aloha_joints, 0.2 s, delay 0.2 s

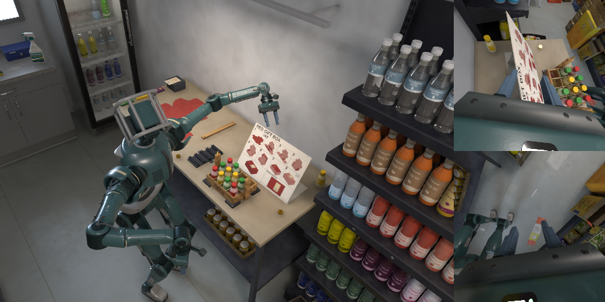R joints 123 65 -124 102 -78 84 9, 440 -358 1023, 0 0 -100, 40 -92 0, 48. L joints 117 75 -96 53 -55 90 -60, 495 547 1188, 51 -51 -69, -71 -71 1, 48. Torso joints 412. Base. Camera 900 -1005 2331, -30 70 -65, 91 42 3
[2.050, 1.311, -1.684, 0.931, -0.953, 1.566, -1.054, 0.44, 2.148, 1.135, -2.160, 1.788, -1.354, 1.469, 0.159, 0.43, 0.412, 0.000, 0.000, 0.000]

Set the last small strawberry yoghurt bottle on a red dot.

[1.952, 1.305, -1.688, 0.779, -0.981, 1.419, -1.054, 0.44, 2.148, 1.135, -2.160, 1.788, -1.354, 1.469, 0.159, 0.43, 0.412, 0.000, 0.000, 0.000]
